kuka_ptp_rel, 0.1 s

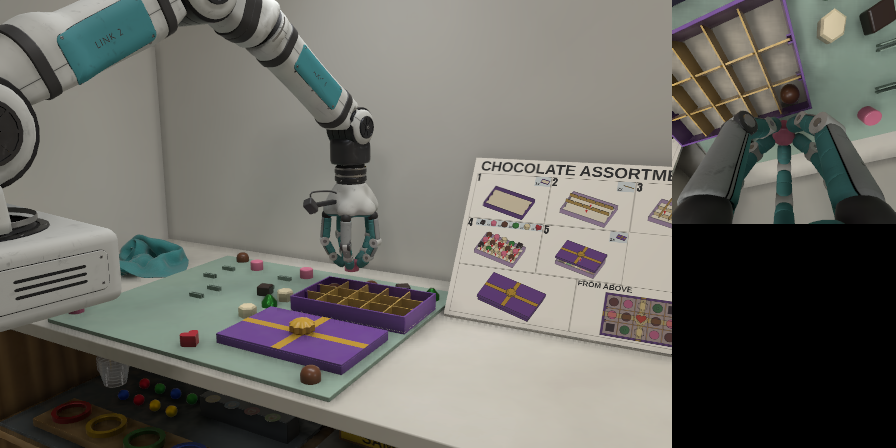R joints -2 54 72 0 53 -25, 723 27 76, 1 0 -100, 89 46 1, 22, tips 0 -19 146, 18 -6 146, 11 15 146, -11 15 146, -18 -6 146. Torso joints 734. Base. Camera -185 -714 401, 74 64 -21, 65 -76 -1

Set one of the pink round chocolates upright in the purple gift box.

PTP_REL {A1 0.60, A2 -0.78, A3 2.13, A4 -0.22, A5 -1.11, A6 -0.95}
GRIP(7.0)
